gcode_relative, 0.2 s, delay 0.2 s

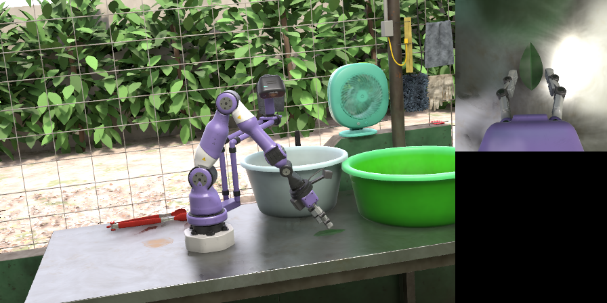R 280 196 38, 31 41 -86, 79 -61 -1, 51. Camera 1061 -1320 575, -58 80 -17, 81 57 -9

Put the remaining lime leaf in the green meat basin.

G91 G1 X5.1 Y6.2 Z-0.2 A-3.5 B3.0 C-0.6 S60.0
